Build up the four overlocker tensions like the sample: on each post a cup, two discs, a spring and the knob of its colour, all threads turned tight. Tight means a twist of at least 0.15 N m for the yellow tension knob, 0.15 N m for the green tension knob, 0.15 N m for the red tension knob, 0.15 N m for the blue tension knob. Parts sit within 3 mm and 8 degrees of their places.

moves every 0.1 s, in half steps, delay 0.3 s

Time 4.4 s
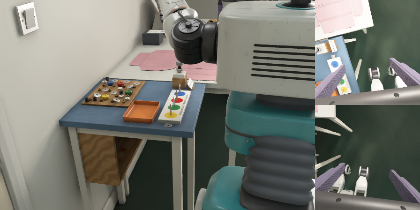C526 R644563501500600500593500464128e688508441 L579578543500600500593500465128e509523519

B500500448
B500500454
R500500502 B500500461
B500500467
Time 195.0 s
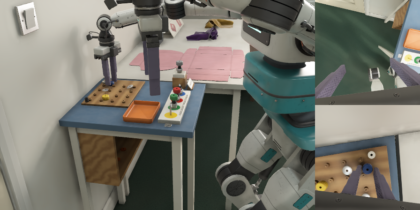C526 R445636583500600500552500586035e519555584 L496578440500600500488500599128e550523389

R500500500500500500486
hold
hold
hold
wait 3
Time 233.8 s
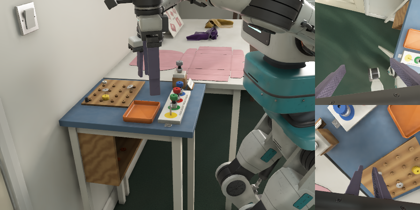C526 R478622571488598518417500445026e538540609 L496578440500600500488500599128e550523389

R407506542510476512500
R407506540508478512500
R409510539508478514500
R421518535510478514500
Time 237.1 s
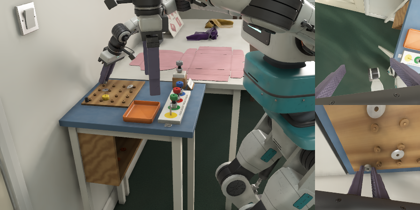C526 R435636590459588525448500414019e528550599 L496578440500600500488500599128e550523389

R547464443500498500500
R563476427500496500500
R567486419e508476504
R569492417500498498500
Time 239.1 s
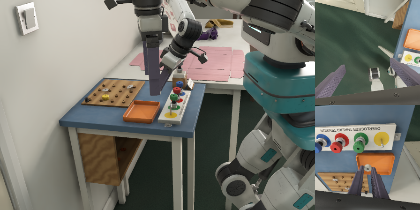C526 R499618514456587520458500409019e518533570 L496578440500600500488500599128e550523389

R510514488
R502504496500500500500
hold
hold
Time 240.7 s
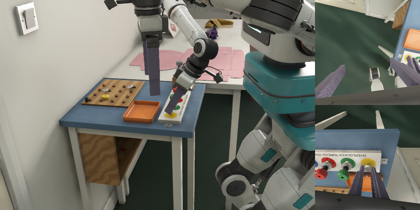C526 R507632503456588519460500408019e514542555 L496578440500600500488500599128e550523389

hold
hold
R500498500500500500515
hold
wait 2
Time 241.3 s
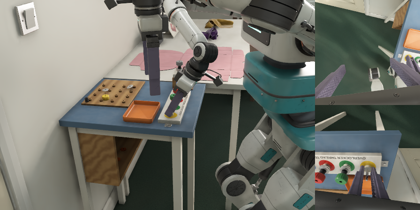C526 R507634503456588519460500408018e514544555 L496578440500600500488500599128e550523389

hold
hold
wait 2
R500492500e502490496
R500478500e504480498
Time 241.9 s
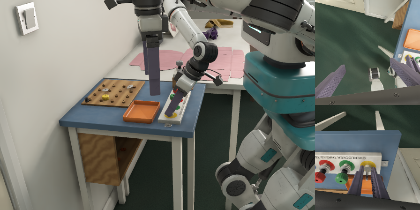C526 R507634503456588519460500408031e514544555 L496578440500600500488500599128e550523389

R500460500
R500442500
R490438514500498498500
R475444538498498492500
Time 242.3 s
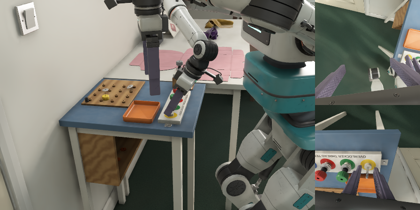C526 R508632503456588519460500408033e514541554 L496578440500600500488500599128e550523389

R463462563498498486500
R453486577496496484500
R449502583496494484500
R447508585496494482500e538512595
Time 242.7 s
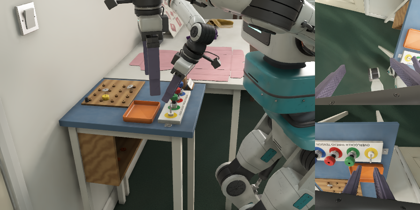C526 R505619507458589518461500408033e516534564 L496578440500600500488500599128e550523389

R449512583498496482500e537510581
R449512583498496484500
R449514583498494482500
R447512583498494482500
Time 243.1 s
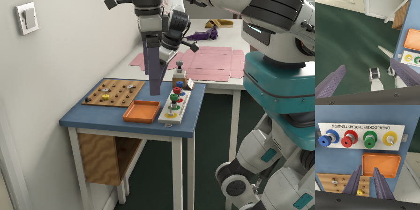C526 R494618525470594513465502406033e523535588 L496578440500600500488500599128e550523389

R447512583498494484500
R449512583498494484500
R449512583498494482500
R449516581498494482500
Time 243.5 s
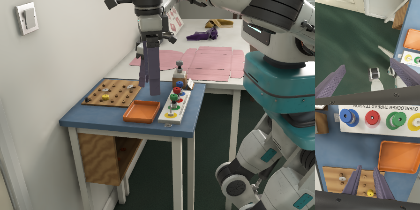C526 R482621543483598510469505405033e530540600 L496578440500600500488500599128e550523389

R455522575498496484500
R463526563500496484500
R471528544500494484500
R482528524500494486500
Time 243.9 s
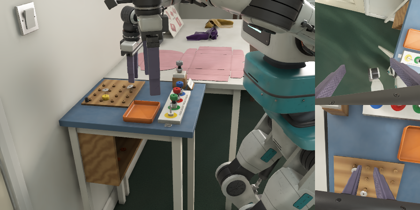C526 R471624562497600507474506404033e531544603 L496578440500600500488500599128e550523389

R492522512500496492500
hold
hold
hold
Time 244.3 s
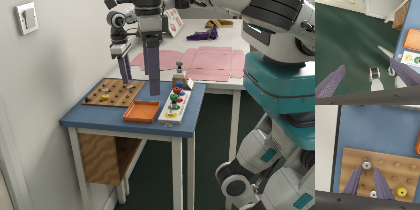C526 R465630572510599506478508403033e526549597 L496578440500600500488500599128e550523389

hold
R502508500
R504516500e498496498
R506520500e500498500
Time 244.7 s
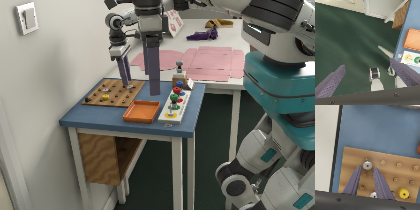C526 R465631572510599506479508403033e526549596 L496578440500600500488500599128e550523389

R504516498e500508502
R504512500e500508502
R504510502
hold
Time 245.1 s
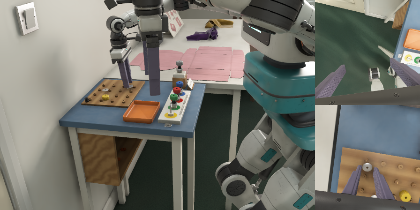C526 R465635572510599506479509403033e526549596 L496578440500600500488500599128e550523389

hold
R500500500500500500487
hold
hold
hold
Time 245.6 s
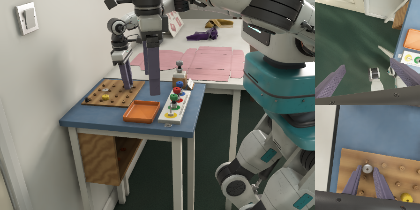C526 R466636572510599506479508403033e526550597 L496578440500600500488500599128e550523389

R500500500
hold
R500500500500500500494
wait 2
R500486500
R500472496
R506462484500500502500
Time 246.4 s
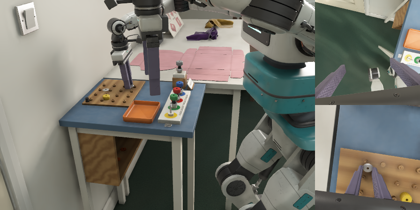C526 R466636572510599507479509403026e526550597 L496578440500600500488500599128e550523389

R513460468500500504500
R523464444500500508500
R531472421500500508500
R537480409498498508500
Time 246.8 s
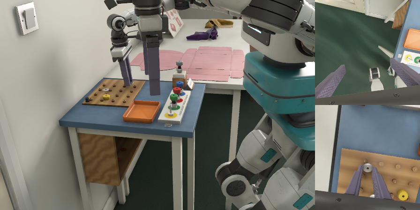C526 R466631571509599506479508403026e527548597 L496578440500600500488500599128e550523389

R538486405498498508500
R542490407498500508500
R545490409498500508500e488480476
R549490411498498508500
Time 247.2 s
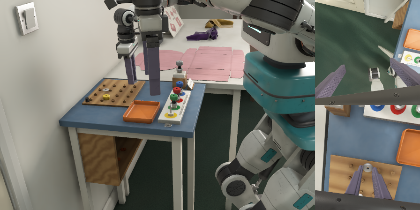C526 R473625555503600506479507402026e528544598 L496578440500600500488500599128e550523389

R553490413498498508500
R557490415498500508500
R559490417498500508500
R561490421498498508500
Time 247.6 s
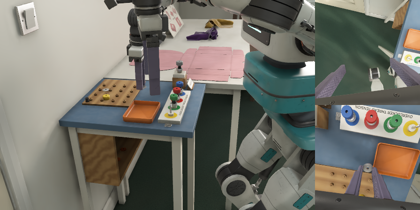C526 R483622535496600506479505402026e525540593 L496578440500600500488500599128e550523389

R561494425498498508500
R555500433498500508500
R545504443500500508500e485486448
R531512459500500508500
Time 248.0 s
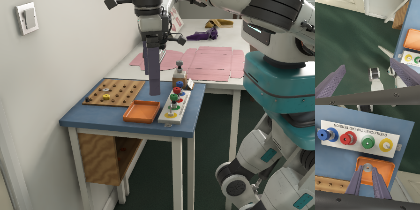C526 R496620516489599505480502402026e521537584 L496578440500600500488500599128e550523389

R520518476498500506500
R510512490
R502504498
hold
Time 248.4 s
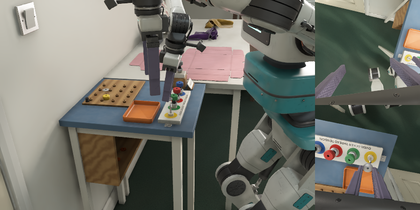C526 R506621504482598505480501402026e518535573 L496578440500600500488500599128e550523389

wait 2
R498502502
R498504502
R500506500
R500508500
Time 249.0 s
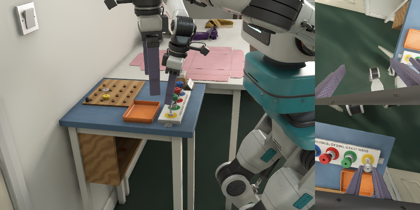C526 R507622502481598504480500402026e518535572 L496578440500600500488500599128e550523389

R500512500
R500518500
R500524500
R500528500
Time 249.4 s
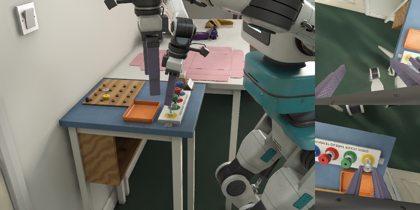C526 R507624503481598504480500402026e517536572 L496578440500600500488500599128e550523389

R500528500
R500524500
R500516500
R500508500
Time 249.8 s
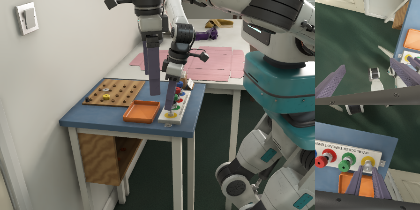C526 R507629503481598504480500402026e517539571 L496578440500600500488500599128e550523389

hold
hold
R500500500500500500510
R500500500500500500508
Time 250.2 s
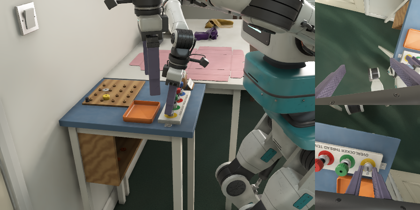C526 R507633503481598504480500402026e516541571 L496578440500600500488500599128e550523389

hold
hold
hold
hold
R500498500
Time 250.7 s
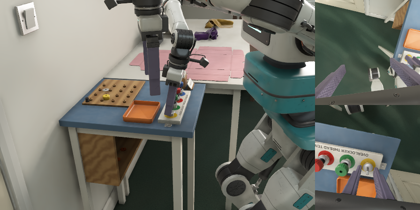C526 R507633503481598504480500402034e516541571 L496578440500600500488500599128e550523389

R500488500
R500476500
R500460500
R496450504
R476458522500498502500e514472526
R453470545
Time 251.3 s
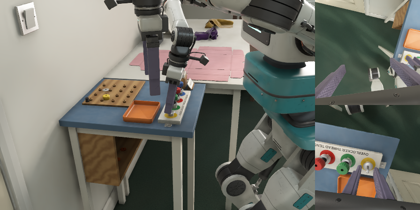C526 R507630503481598504480500402034e516540571 L496578440500600500488500599128e550523389

R437486561502498502500
R431498569502498504500
R429504569500498504500
R429506569500498504500
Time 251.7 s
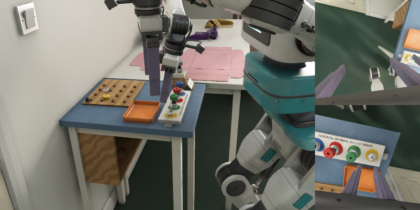C526 R502621508480598503481500402034e519535578 L496578440500600500488500599128e550523389

R429506571502498506500
R429506571502498506500
R429506569502498504500e516506530
R429504569502498504500e514504524
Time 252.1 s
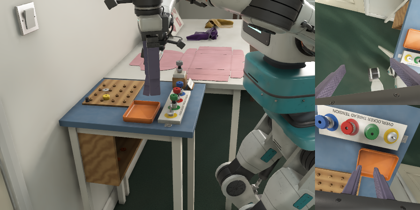C526 R486621523477597504483500401034e524537590 L496578440500600500488500599128e550523389

R427504569500498506500e512506520
R429506569500498506500e510512518
R429504569500498506500
R429504567500498506500
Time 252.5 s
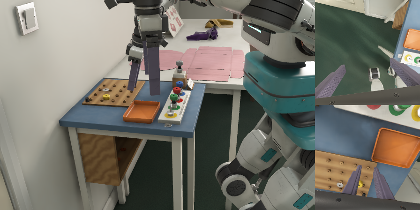C526 R470622539474597504485500401034e528539597 L496578440500600500488500599128e550523389

R431508569502498506500
R431512567502498506500
R441518557502498506500
R453522545
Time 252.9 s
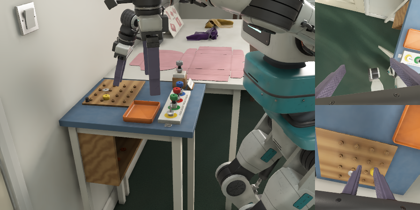C526 R452624556470595504486499401034e529544600 L496578440500600500488500599128e550523389

R468524529500498504500
R484526514500498504500
R492516506
hold
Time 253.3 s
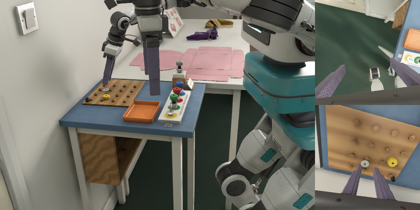C526 R440628568468595504488500401034e527548598 L496578440500600500488500599128e550523389

hold
hold
R500510498
R500518496
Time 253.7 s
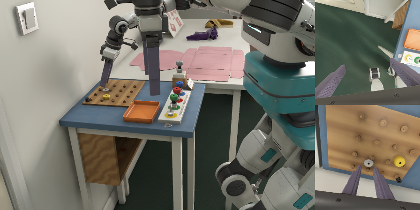C526 R439631569466594504488500401034e527549598 L496578440500600500488500599128e550523389

R500522498
R500520500
R500516500
R500508500
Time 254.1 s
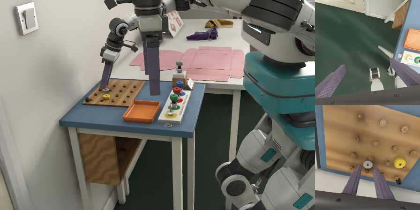C526 R439634568466594504489500401034e527550598 L496578440500600500488500599128e550523389

R500504500
hold
R500500500500500500487
R500500500
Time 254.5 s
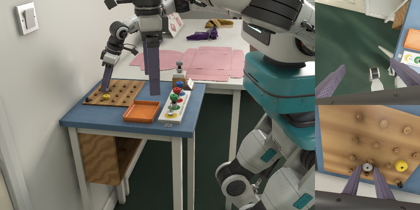C526 R439636568466594504489500401034e526551597 L496578440500600500488500599128e550523389

hold
hold
hold
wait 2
R500500500500500500494
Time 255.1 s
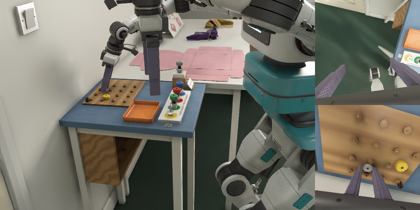C526 R439637568466594504488500401026e526552597 L496578440500600500488500599128e550523389

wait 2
R500482500
R502466498
R516456486
R532456469500498500500e514466514
R549464451
R567474437
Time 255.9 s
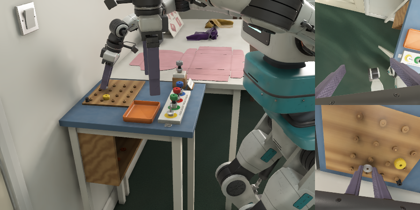C526 R439632568466594504488500401026e528549599 L496578440500600500488500599128e550523389

R573484431
R573490429
R573492429
R573492429
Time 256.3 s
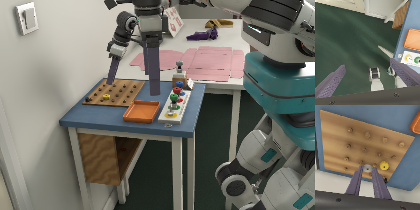C526 R450625558465594504489500401026e530544601 L496578440500600500488500599128e550523389

R575492429
R575492429e486482476
R573492429500498498500e481480468
R573492429
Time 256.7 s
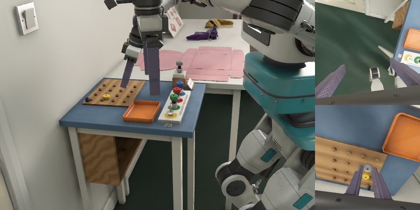C526 R466623542465594504489500401026e530541600 L496578440500600500488500599128e550523389

R573492429
R573492429
R573494429
R573496431e475484434
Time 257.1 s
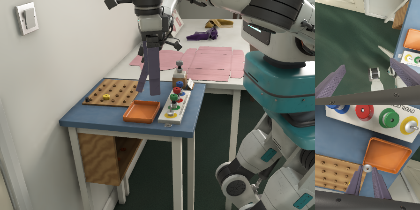C526 R485620525466594503490500400026e525537591 L496578440500600500488500599128e550523389

R565500439500498500500
R553506449
R535514463
R522518478
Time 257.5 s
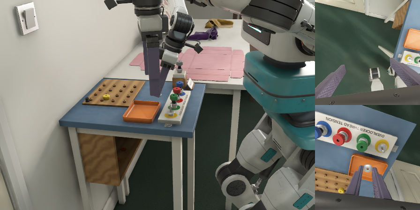C526 R499619511466594503490500400026e520534581 L496578440500600500488500599128e550523389

R510514490
hold
hold
hold
